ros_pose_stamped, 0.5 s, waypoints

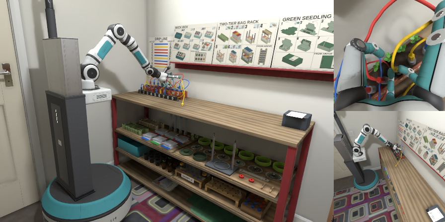R 808 -70 910, 84 -27 -46, -49 -3 -87, 44, tips 0 -31 133, 113 -37 129, 13 31 131, -11 23 129, -116 -37 126. Base. Camera -622 -1312 1173, 71 65 -27, 68 -74 2
pose: {position: {x: 0.8084, y: -0.0700, z: 0.9105}, orientation: {x: -0.562, y: 0.644, z: -0.445, w: 0.268}}
gripper: {position: 0.0437}
thumb: {thumb_x: 0.0000, thumb_y: -0.0307, thumb_z: 0.1325}
index: {index_x: 0.1126, index_y: -0.0369, index_z: 0.1289}
middle: {middle_x: 0.0128, middle_y: 0.0307, middle_z: 0.1305}
ring: {ring_x: -0.0110, ring_y: 0.0232, ring_z: 0.1293}
little: {little_x: -0.1163, little_y: -0.0370, little_z: 0.1257}
base: {forward: 0.0000, left: 0.0000, turn_left: 0.000}

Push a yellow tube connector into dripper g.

pose: {position: {x: 0.8045, y: -0.0699, z: 0.9078}, orientation: {x: -0.560, y: 0.646, z: -0.445, w: 0.265}}
gripper: {position: 0.0523}
thumb: {thumb_x: 0.0000, thumb_y: -0.0318, thumb_z: 0.1325}
index: {index_x: 0.1129, index_y: -0.0364, index_z: 0.1287}
middle: {middle_x: 0.0009, middle_y: 0.0344, middle_z: 0.1271}
ring: {ring_x: -0.0016, ring_y: 0.0386, ring_z: 0.1284}
little: {little_x: -0.1123, little_y: -0.0370, little_z: 0.1287}
base: {forward: -0.0001, left: 0.0001, turn_left: 0.000}
